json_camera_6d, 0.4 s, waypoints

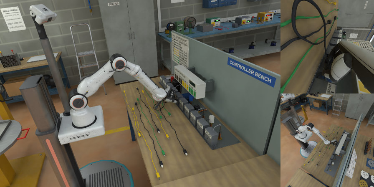R 314 61 1686, 83 37 41, -23 -44 87, 2, tips 26 50 154, 26 82 156, 9 64 89, -14 62 79, -32 60 72. Base. Camera 912, -11 -88 -47
{"arm": {"position": [0.314, 0.061, 1.686], "rotation": [-0.507, 0.815, 0.282, -0.232, -0.444, 0.866], "gripper": 0.002, "thumb": [0.026, 0.050, 0.154], "index": [0.026, 0.082, 0.156], "middle": [0.009, 0.064, 0.089], "ring": [-0.014, 0.062, 0.079], "little": [-0.032, 0.060, 0.072]}, "base": [0.000, 0.000, 0.000]}

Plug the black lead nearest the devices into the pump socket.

{"arm": {"position": [0.308, 0.055, 1.680], "rotation": [-0.509, 0.813, 0.282, -0.229, -0.444, 0.866], "gripper": 0.003, "thumb": [0.026, 0.049, 0.154], "index": [0.026, 0.082, 0.155], "middle": [0.009, 0.064, 0.089], "ring": [-0.015, 0.062, 0.079], "little": [-0.031, 0.060, 0.072]}, "base": [0.000, 0.000, 0.000]}
